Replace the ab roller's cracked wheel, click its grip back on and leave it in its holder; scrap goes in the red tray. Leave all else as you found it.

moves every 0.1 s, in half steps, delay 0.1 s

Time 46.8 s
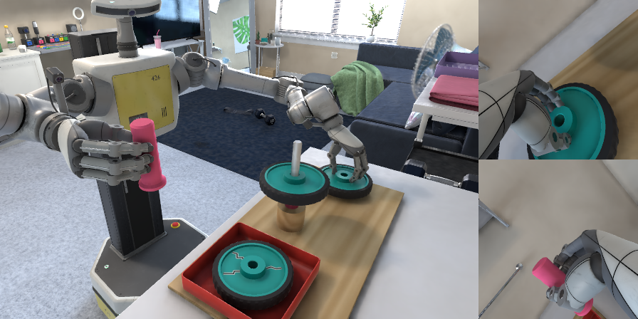C529 R465557362599511507508500400026t515528633i526570635m507570635r489570631e335586396 L581631467501600499422502563044t514479634i525420635m506418635r489424632e549598571

Rt500551473 L499444501500504500500t507447476
Rt500551473 L499418501500508500500t507447476e509452492
Rt500551473 L500396503500510500500t506447476e509442492
Rt500551473 L500384503500512500500t506447476e508436488
Rt500551473 L499382501500512500500t506447476
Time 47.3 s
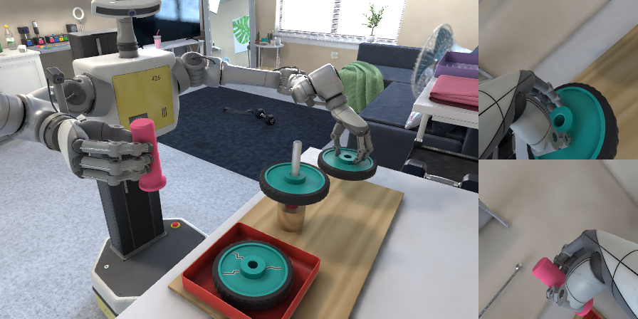C529 R465557362599511507507500400026t515528633i526570635m507570635r489570631e335586396 L581610467501600499427501568044t514479634i525420635m506418635r489425632e551585570

Rt500551473 L492384497500512500500t506447476
Rt500551473 L482390486500514500500t506447476
Rt500551473 L467398473500514500500t506447476
Rt500551473 L452408459500514500500t506447476
Rt500551473 L440418449500514500500t506447476
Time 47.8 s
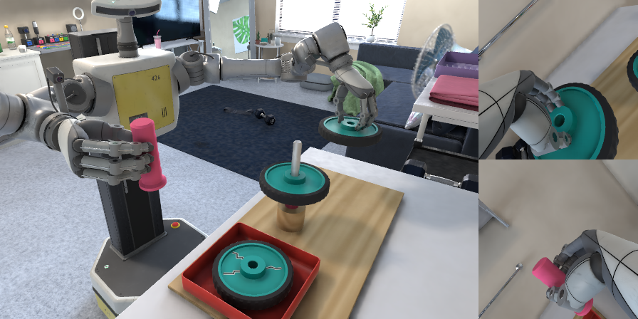C529 R465557362599511507507499400026t515528633i526570635m507570635r489570631e335586396 L576585462501600499435501576044t514479634i525420635m506418635r489425632e551574564

Rt500551473 L434422441499514499500t506447476
Rt500551473 L430430437499512499500t506447476
Rt500551474 L425440435500512500500t506447476e478456425
Rt500551474 L423454432500512500500t506447476
Rt500551474 L420468429500512500500t506447476
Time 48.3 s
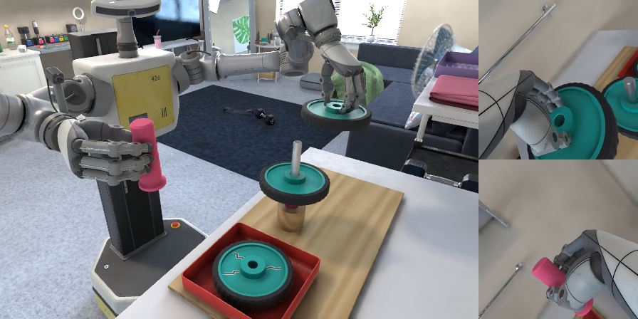C529 R465557362599511507507500400026t515528633i526570635m507570635r489570631e335586396 L559568446501600499444501583044t514479634i525420635m506418635r489425632e548562547

Rt500551474 L419486428497510500500t505447476
Rt500551474 L419498428497508500500t505447476
Rt500551474 L425506435497508500500t505447476
Rt500551474 L436510447500506500500t505447476
Rt500551474 L455512462500504500500t505447476m501520494
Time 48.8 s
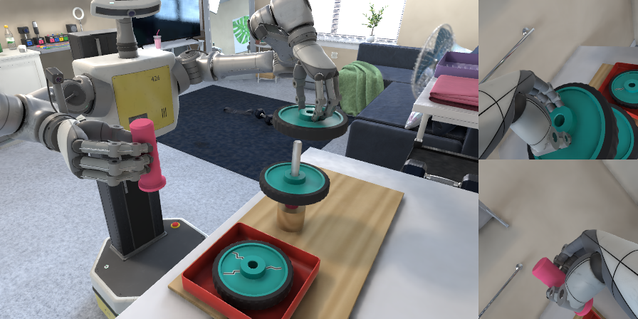C529 R465557362599511507507500400026t515528633i526570635m507570635r489570631e335586396 L539567426501600499451502587044t514479634i525420635m506418635r489425632e541559528

Rt500551474 L473508479t505447476
Rt500551474 L488504492t505447476m500520494
Rt500551474 L496500501t505447476
Rt500551474 Lt505447476
Rt500551474 Lt505447476
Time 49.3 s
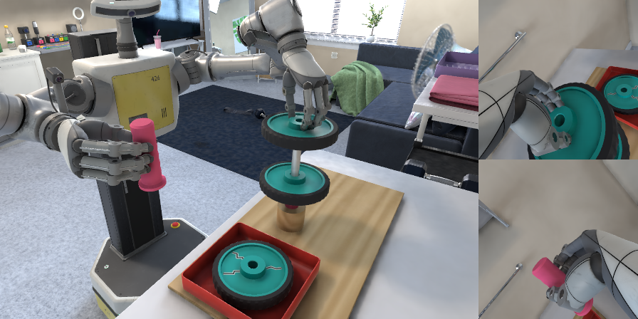C529 R465557362599511507508500400026t515528633i526570635m507570635r489570631e335586396 L534569422501600499452501588044t514479634i525420635m507418635r489425632e538560522

Rt500551474i495469486 Lt505447476
Rt501551474 L498498504t505447476
Rt501551474 L498502504t505447476
Rt501551474 L500506506t505447476
Rt501551474 L501512504t505447476
Rt501551474 L500514503t505447476
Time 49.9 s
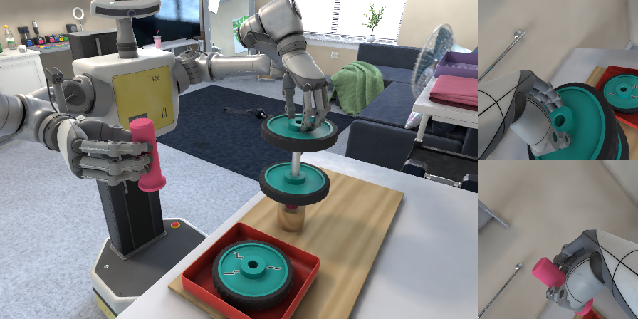C529 R465557362599511507508500400026t515528633i526570635m507570635r489570631e335586396 L534571422501600499452501588044t514479634i525420635m507418635r489425632e538561523

Rt501551474 L498514504t505447476
Rt501551474 L498512504t505447476
Rt501551474 L500508503t504447476
Rt501551474 L500502503t504447476
Rt501551474 Lt504447476
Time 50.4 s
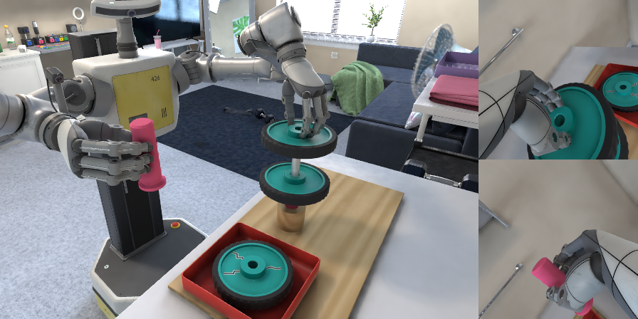C529 R465557362599511507508500400026t515528633i526570635m507570635r489570631e335586396 L534574422501600499452501588044t514479634i525420635m507418635r489425632e539563523

Rt501551474 Lt504447476
Rt501551474 Lt504447476
Rt501551474 Lt504447476
Rt501551474 L498502504t504447476
Rt501551473 L498510504t504447476
Rt501551473r501493498 L500524503t504447476
Rt501551473 L500542503t504447476e507524507
Rt501551473r500493498 L500556503t504447476
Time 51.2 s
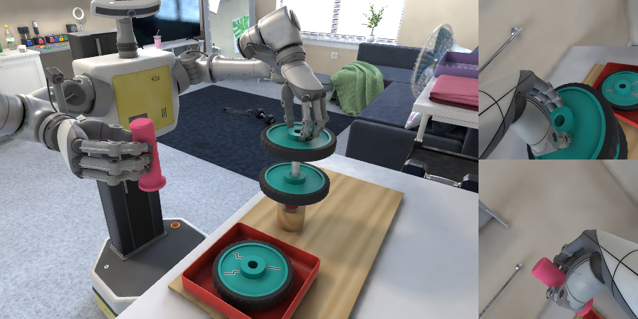C529 R465557362599511507508500400026t515528633i526570635m507570635r490570631e335586396 L534578422501600499452501588044t514479634i525420635m507418635r489425632e540566524

Rt501551473i495469485 L500560503t504447476
Rt501551473 L500558503t504447476
Rt501551474 L498546504t504447476
Rt501551474i498468486 L498530504t504447476
Rt501551474 L500516503t504447476
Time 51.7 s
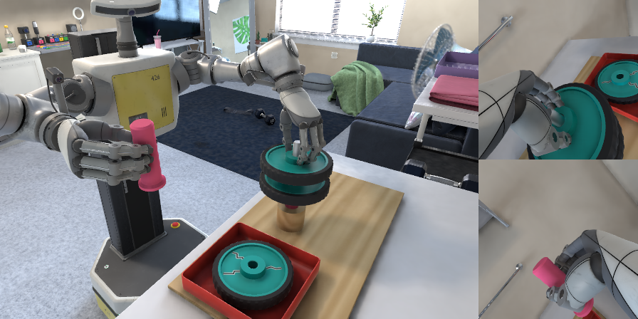C529 R465557362599511507508500400026t515528633i523570635m507570635r489570631e335586396 L534592422501600499452501588044t514479634i525420635m507418635r489425632e541575526

Rt501551474i498469486 L500504503t504447476
Rt501551474 Lt504447476
Rt501551474i497468486 Lt504447476r500501499
Rt501551473i494469485 Lt504447476
Rt501551473 Lt504447476
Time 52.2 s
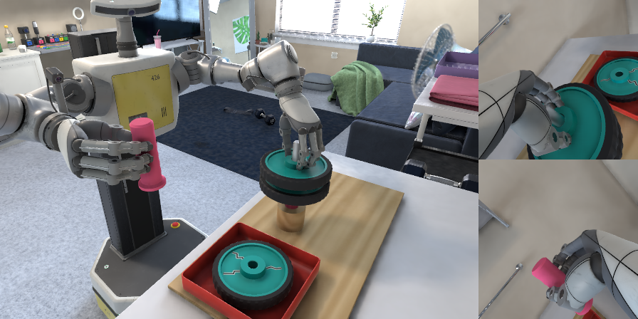C529 R465557362599511507508500400026t515528633i527570635m507570635r490570631e335586396 L534594422501600499452501588044t514479634i525420635m507418635r489426631e541575526

Rt501551474 Lt500471492i498518496m500511497
Rt501551474 L500496503t500499500i500501500m500501500r500500501
Rt501551474 Lt500501500i500499500m500499500r500499501
Rt501551474
R501498507t501551474 L498496504t500499500i500499500m500499500r500498500
R505498509500498500500t501551474 L500494503t500499500i500499500m500499500
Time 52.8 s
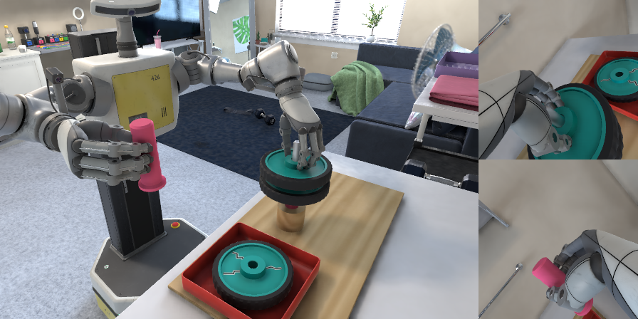C529 R465557362599511507507500400026t515528633i526570635m507570635r490570631e335586396 L534593422501600499452501588049t513483634i525418636m507416635r489425632e541575526

R516498518500496497500t501551474 L501486504t500503499i500495500m500495500r500494500
R531498528500492497500t501551474 L505474506t499507499i499492500m500492500r500488500
R550498544500488497500t501551474 L514464512497502500500t499509500i499490500m500490500r500486499
R567498556501486499500t501551474 L523454520493506498500t499508501i500491500m500491500r500488499
R577500568501484499500t501551474 L537452532486510496500t499504501i500495500m500495500
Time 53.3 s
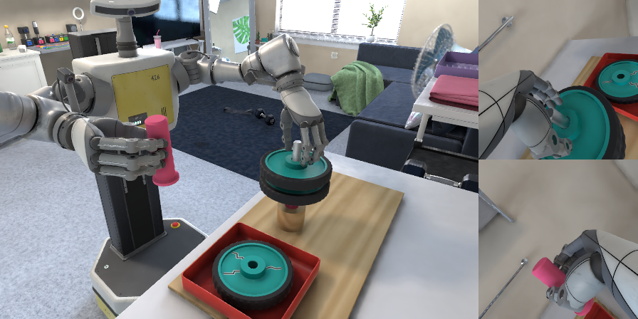C529 R471557368599509513513500401026t515528633i526570635m507570635r490570631e340589394 L535589422501600498453502588064t512489633i525410636m507408636r489413632e541573527

R581500572500482497500t501551474 L550456544481514493500t500501500i500499500m500499500r500497500
R581500572500482497500t501551474 L557464554475518493500t500499500i500501500m500502500
R583500571502482496500t501551474 L561470561472520493500m500503500
R582502569502482496500t501551474 L559474565471522491500i500501500e527528602
R582502569500482497500t501551474 L557476569471522491500
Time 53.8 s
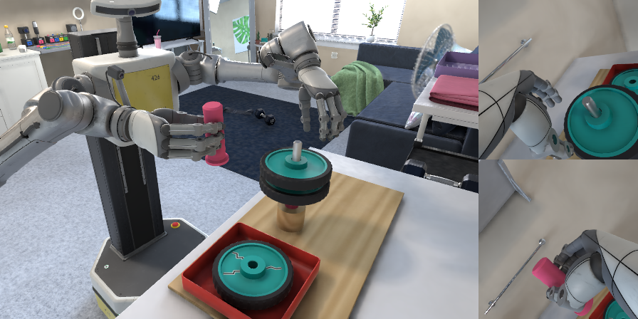C529 R492557386596506528528501404026t515528633i526570635m507570635r490570631e361595389 L547579432506598480466521592071t512492634i525406636m507405636r489406631e548575545

R580500571500482497500t502551474 L552478569471522491500
R580498571502482496500t502551474 L545480565475520493500
R580502568502482496500t502551474 L534486553479514495500
R578506562502482496500t502551474 L522490537486510496500
R572508559502482496500t502551474 L512494519493506498500
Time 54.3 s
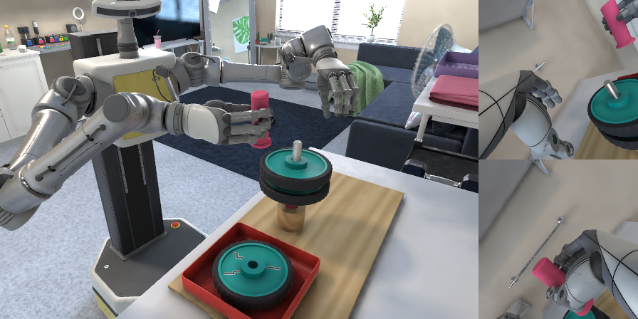C529 R513558404590503543543500410026t515528633i526570635m507570635r490570631e383600389 L560573448507590456484544588070t512492634i525406636m507406636r489406631e551582569

R567510553500482497500t502551473 L504496507
R560512545500484497500t502551473
R552512537503486497500t502551474
R538508527503488497500t502551474
R525506518501492499500t502551474
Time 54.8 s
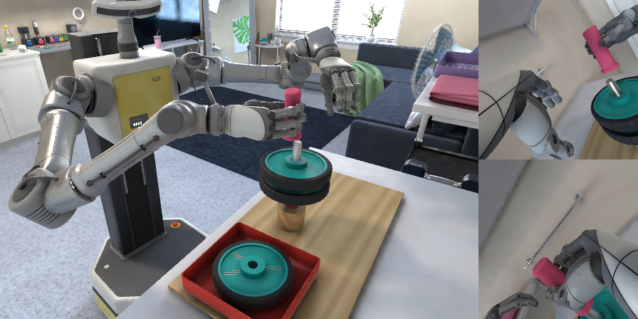C529 R530561418582500557557500418026t515528633i526570635m507570635r490570631e400602393 L562573450507588454487547587070t512492634i525406636m507406636r489406631e551583573

R511502509499496499500t502551473
R501500504t502551473
R497498503t502551473
Rt502551474
Rt502551474
Rt502551473
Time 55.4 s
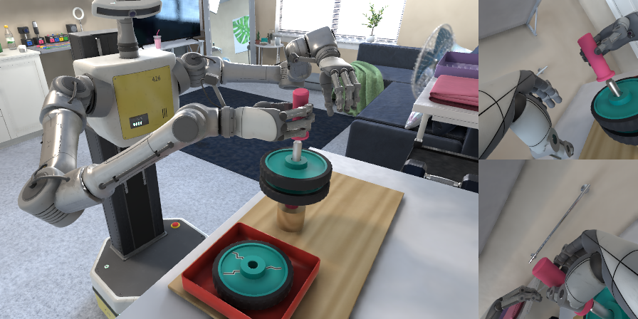C529 R534562421580500560560500420026t515528633i526570635m507570635r490570631e403601394 L562573450507588454487547587070t512492634i525406636m507406636r489406631e551583573

Rt502551473
R494498500t502551473 L496498498
Rt502551474
Rt502551474 L494498500
Rt502551473
Rt502551473
Rt502551474
R499498501499500501500t502551474
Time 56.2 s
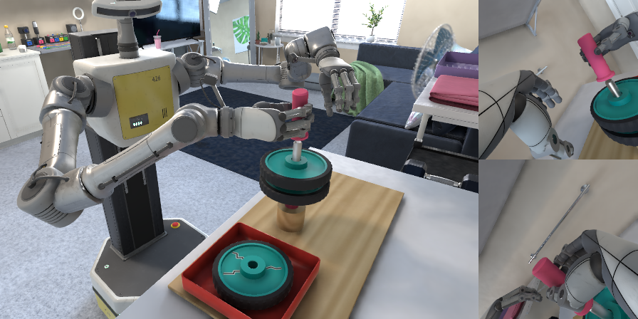C529 R533562420580500560560500420026t515528633i526570635m507570635r490570631e402601393 L561573450507588454487547587070t512492634i525406636m507406636r489406631e551583573

R500500503496500504500t502551474
R500502506490500507500t502551474
R500506506485500508500t502551474
R501510504485500508500t502551474m499485493
R501512504488500508500t502551474
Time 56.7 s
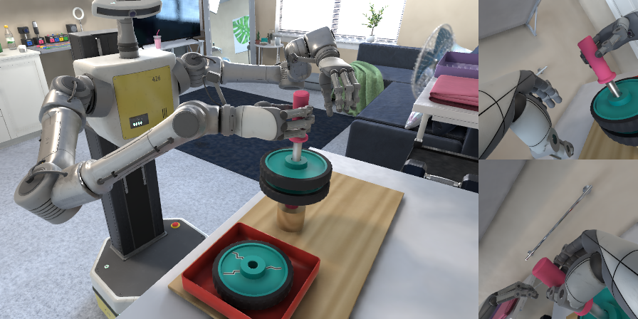C529 R534564421580508559560496420026t515528633i526570635m507570635r490570631e402598393 L561573450507588454487547587070t512492634i525406636m507406636r489406631e551583573

R500512506t502551474
R498510504497500503500t502551473
R499508501t502551473
R497504500t502551474
Rt502551474
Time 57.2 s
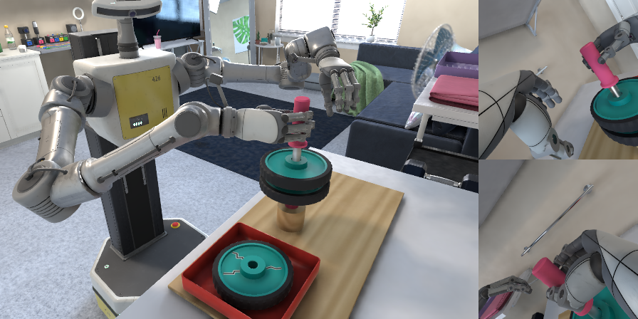C529 R534567421580513559560495420026t515528633i526570635m507570635r490570631e402597392 L561573450507588454487547587070t512492634i525406636m507406636r489406631e551583573

R497500503t502551474
Rt502551473
Rt502551473
Rt502551474
R497504500t502551474
R497510500t503551474
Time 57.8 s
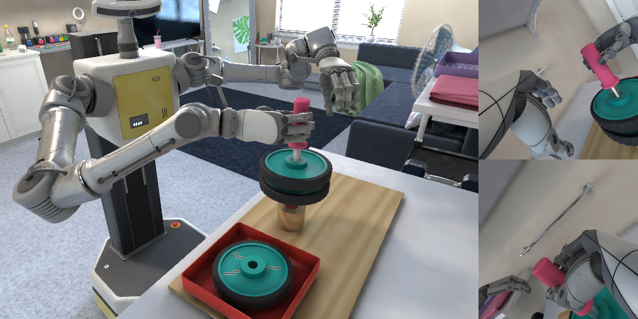C529 R534568421580513559560495420026t515528633i526570635m507570635r490570631e402598392 L561573450507588454487547587070t512492634i525406636m507406636r489406631e551583573

R497522503t503551474
R497532503t503551474
R497538503t503551474
R499538501t503551474
R499532501t503551474
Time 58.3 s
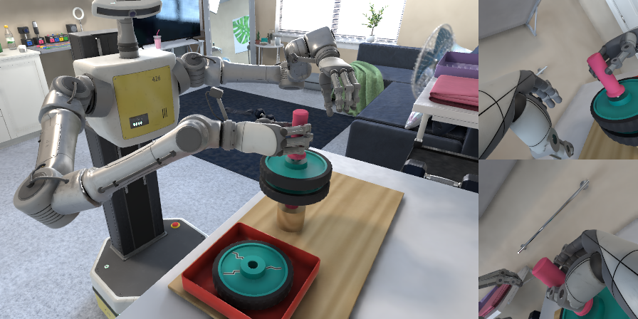C529 R534575422580513559560495420026t515528633i526570635m507570635r490570631e401602393 L561573450507588454487547587070t512492634i525406636m507406636r489406631e551583573

R496526501t503551474
R497526500499500501500t503551474i495468485
R501528499t507552472i495470486r499493498
Rt507552472
Rt507552472
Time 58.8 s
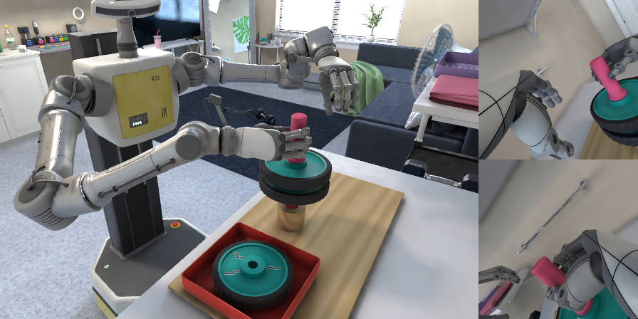C529 R534577422580512559560493420025t515529633i527571635m507571635r490571631e400604394 L561573450507588454487547587070t512492634i525406636m507406636r489406631e551583572

Rt507551472
Rt507551472
Rt507551472
R500520497t507551472
R500514497t507551472
R500508497t507551472
R500500497t507551472
R500494500t507551472
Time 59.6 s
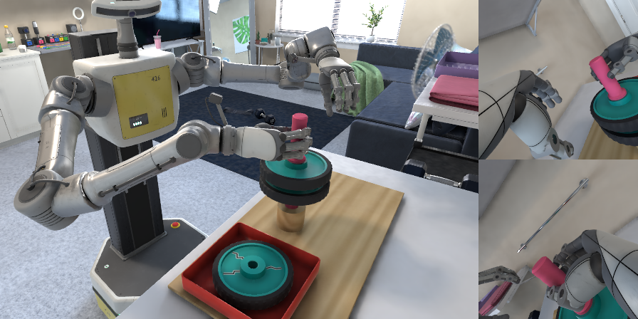C529 R534577422580513559560494420025t515529633i527571635m507571635r489571631e401603393 L561573450507588454487547587070t512492634i525406636m507406636r489406631e551583572

R497492500t507551472
R496492501t507551472
R496492501t507551472
Rt507551472
Rt507551472
Rt505541483i496476491m499488495r500495499
R497496503t501515496i498492498m500496499r500498500
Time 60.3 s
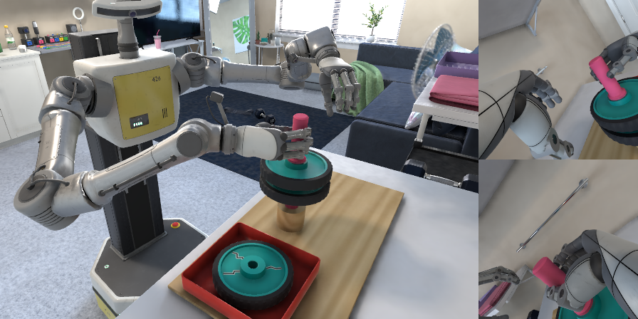C529 R534577421580513559560495420026t515529633i527571635m507571635r489571631e400603393 L562573450507588454487547587070t512492634i525406636m507406636r489406631e551583573

R497500503t500499500i500501500m500501500r500501500
hold
Ri501501500m500501500r500501500
Rt500501500m500501500r500501500
Rt500499500i500502500m500503500r500503500
Rt499495500i499507500m500506500r500507500
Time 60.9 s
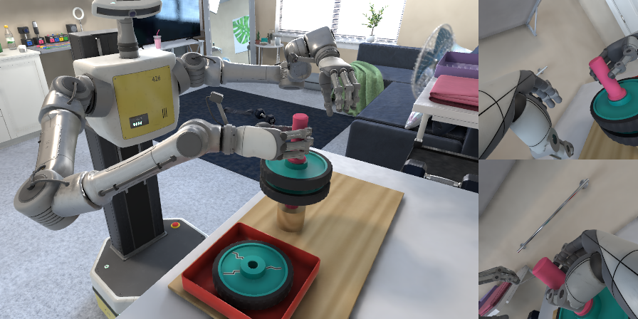C529 R534577421580513559560494420031t515526634i527573636m507573635r489572631e401603393 L561573450507588454487547587070t512492634i525406636m507406636r489406631e551583573

R494498500t499491500i499510500m500509500r500510500
R487496495t499491500i499510500m500511500r500511500
R479492489t499491500i499510500m500511500r500511500
R466484480499500501500t499492500i499510500m500511500r500510500
R453476469498500504500t499492500i499508500m499508500r500508500
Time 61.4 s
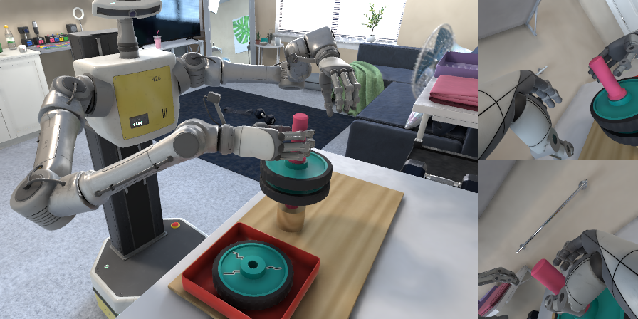C529 R533576420580513559560494420054t513516634i526586636m507587635r489586631e398602393 L561573450507588454487547587070t512492634i525406636m507406636r489406631e551583573

R441462462494500508500t499495500m499504500
R433450456489500515500
R427438452485498522500 L499498501
R427432452482498525500
R433432456482498525500
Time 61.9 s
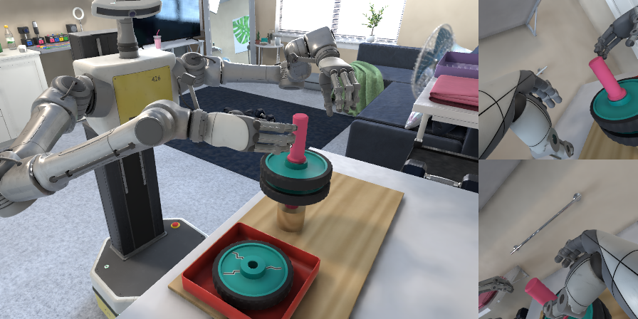C529 R518567409578526557560495420069t512508634i525594636m506594635r489594631e384587387 L561573450507588454487547587070t512492634i525406636m507406636r489406631e551583573

R441440462485500522500
R457456474488500516500
R474472483492500510500
R488488492496498504500
R496494498
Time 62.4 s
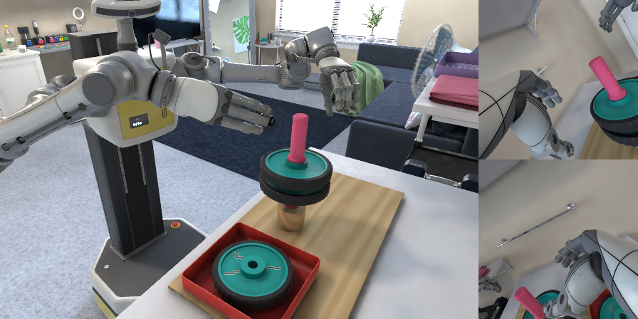C529 R504555400572545553561495421069t512508634i525594636m506594635r489594631e375572387 L561573450507588454487547587070t512492634i525406636m507406636r489406631e551583572

hold
hold
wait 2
R500500503
hold
hold
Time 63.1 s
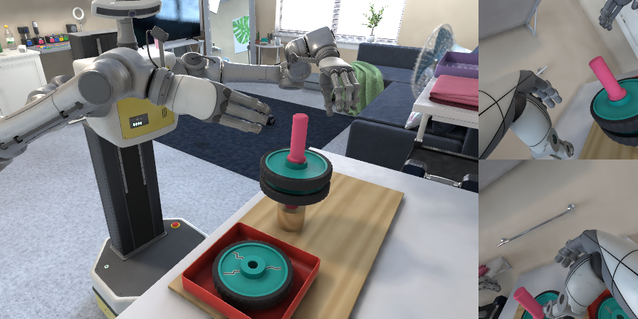C529 R504554399571546553562495422069t512508634i525594636m506594635r489594631e375573386 L561573450507588454487547587070t512492634i525406636m507406636r489406631e551583572

hold
hold
hold
hold
hold
